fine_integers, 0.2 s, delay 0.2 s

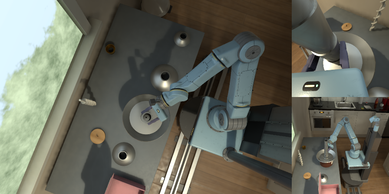R 504 127 1008, 60 73 -32, 77 -64 0, 49. Base. Camera 492 143 1950, 3 -10 -99, -94 -33 0
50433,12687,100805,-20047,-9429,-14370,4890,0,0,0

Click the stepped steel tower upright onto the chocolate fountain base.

50621,12741,100308,-20100,-9470,-14325,3951,9,22,0
